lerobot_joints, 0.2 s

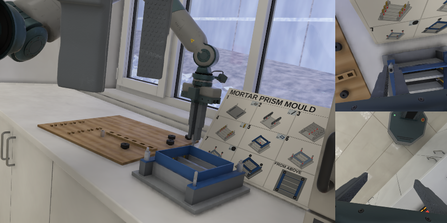R joints 116 38 -85 111 -63 101 -103, 496 -164 347, 0 0 -100, 0 100 0, 128. L joints -28 130 -8 104 -55 46 62, 491 562 111, 0 0 -100, 82 -58 0, 14. Torso joints 741. Base. Camera 575 -384 361, -19 96 -19, 97 21 13
{"right_j1.pos": 116.2, "right_j2.pos": 37.9, "right_j3.pos": -85.0, "right_j4.pos": 111.3, "right_j5.pos": -62.7, "right_j6.pos": 101.4, "right_j7.pos": -102.9, "right_grip.pos": 100, "left_j1.pos": -28.4, "left_j2.pos": 130.1, "left_j3.pos": -8.3, "left_j4.pos": 104.2, "left_j5.pos": -55.3, "left_j6.pos": 46.2, "left_j7.pos": 62.3, "left_grip.pos": 11, "t1.pos": 740.5, "forward.pos": 0.0, "left.pos": 0.0, "turn_left.pos": 0.0}

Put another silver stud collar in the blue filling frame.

{"right_j1.pos": 116.2, "right_j2.pos": 37.9, "right_j3.pos": -85.0, "right_j4.pos": 111.3, "right_j5.pos": -62.7, "right_j6.pos": 101.4, "right_j7.pos": -102.9, "right_grip.pos": 100, "left_j1.pos": -29.4, "left_j2.pos": 130.0, "left_j3.pos": -8.2, "left_j4.pos": 104.2, "left_j5.pos": -55.8, "left_j6.pos": 45.2, "left_j7.pos": 62.7, "left_grip.pos": 0, "t1.pos": 740.5, "forward.pos": 0.0, "left.pos": 0.0, "turn_left.pos": 0.0}
